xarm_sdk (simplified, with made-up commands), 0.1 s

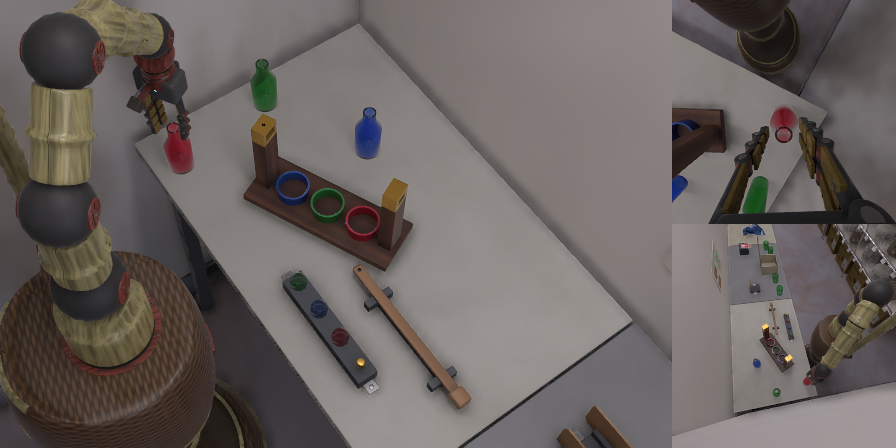R 247 405 151, 0 0 -100, -71 70 0, 48. Base. Camera 178 -769 1756, 17 46 -87, 95 -33 1
arm.set_servo_cartesian([246.6, 405.3, 151.3, -179.9, -0.2, -134.6])
arm.set_gripper_position(309)
base.move(0.0, 0.0, 0.0)

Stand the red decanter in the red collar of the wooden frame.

arm.set_servo_cartesian([246.7, 404.6, 140.4, -179.9, 0.0, -134.6])
arm.set_gripper_position(116)
base.move(0.2, -0.2, 0.0)
